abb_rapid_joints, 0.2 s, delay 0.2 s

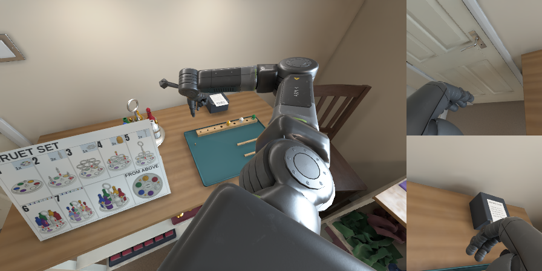R joints 105 82 -112 111 52 -87 101, 408 -508 157, 0 0 -100, 38 -92 0, 32, tips 14 23 125, 24 71 125, 6 70 125, -10 40 66, -22 39 59. L joints 97 29 -46 78 56 -108 33, 566 209 458, 0 0 -100, -100 0 0, 96, tips 15 12 123, 21 -106 124, 4 -106 125, -13 -107 122, -28 -104 102. Torso joints 312. Base. Head -54 46. Camera 52 -67 603, 39 -56 -73, -81 -59 2
T_ROB_R: MoveAbsJ [105.0,81.7,-112.1,111.3,51.8,-87.2,100.5], vmax, fine, tool0;
T_ROB_R: g_MoveTo 32.4;
T_ROB_R: Set_thumb [14.4,23.0,124.6];
T_ROB_R: Set_index [23.9,70.5,125.1];
T_ROB_R: Set_middle [6.4,70.3,125.1];
T_ROB_R: Set_ring [-9.7,40.1,65.7];
T_ROB_R: Set_little [-21.5,39.1,59.2];
T_ROB_L: MoveAbsJ [97.2,29.0,-45.8,78.0,56.2,-108.2,32.7], vmax, fine, tool0;
T_ROB_L: g_MoveTo 96.0;
T_ROB_L: Set_thumb [15.1,12.0,123.1];
T_ROB_L: Set_index [21.1,-105.7,124.2];
T_ROB_L: Set_middle [4.0,-106.2,125.3];
T_ROB_L: Set_ring [-12.5,-106.9,121.5];
T_ROB_L: Set_little [-28.1,-104.4,102.2];
Set_torso [312.3];
Set_base [0.0,0.0,0.0];
Set_head [-54.0,46.2];

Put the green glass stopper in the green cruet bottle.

T_ROB_R: MoveAbsJ [102.8,99.5,-110.6,110.6,48.7,-70.6,77.0], vmax, fine, tool0;
T_ROB_R: g_MoveTo 32.5;
T_ROB_R: Set_thumb [14.5,22.9,124.6];
T_ROB_R: Set_index [23.8,70.6,125.1];
T_ROB_R: Set_middle [6.4,70.4,125.1];
T_ROB_R: Set_ring [-9.7,40.1,65.9];
T_ROB_R: Set_little [-21.4,39.1,59.2];
T_ROB_L: MoveAbsJ [97.2,29.0,-45.8,77.9,56.2,-108.1,32.6], vmax, fine, tool0;
Set_base [0.0,0.1,0.0];
